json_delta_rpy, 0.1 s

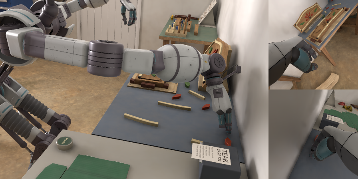R 1004 -328 28, 34 -2 -94, -10 -99 -2, 0, tips 22 43 154, 24 73 156, 9 54 84. L 454 681 175, 0 0 -100, -86 51 0, 19, tips 21 -38 154, 34 -77 155, 9 -77 155. Camera 721 -1272 609, -9 89 -44, 99 13 6

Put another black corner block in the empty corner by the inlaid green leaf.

{"right": {"position": {"x": -2.6, "y": 3.3, "z": 13.1}, "rotation": {"roll": 0.0, "pitch": 0.0, "yaw": 0.8}}}
